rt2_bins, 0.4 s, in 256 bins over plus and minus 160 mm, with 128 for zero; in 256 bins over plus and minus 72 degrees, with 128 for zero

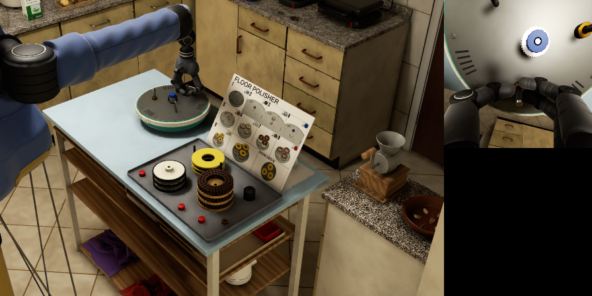R 990 -126 85, -1 0 -100, 10 100 0, 7, tips 0 -16 159, 15 10 161, -15 15 161. Base. Camera -885 -1337 1393, 71 40 -58, 49 -87 1

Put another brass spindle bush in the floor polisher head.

0 128 128 129 128 128 128 243 128 124 130 128 129 128 128 135 131 128 128 128
